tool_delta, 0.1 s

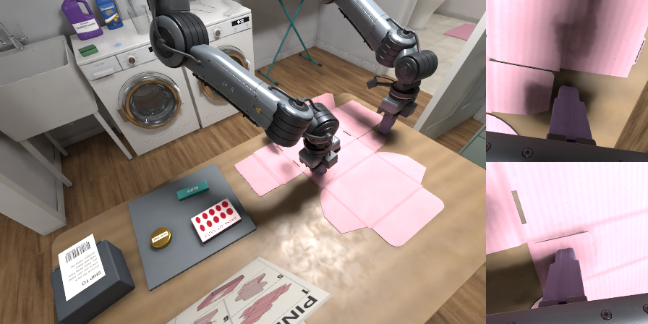R 175 538 412, 22 96 15, 81 -27 52, 0. L 411 540 565, 0 100 0, 84 0 54, 0. Base. Camera 1418, -7 76 65, 100 9 0

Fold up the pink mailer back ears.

R501496507501500500501 L500500506500500500500 B500500500
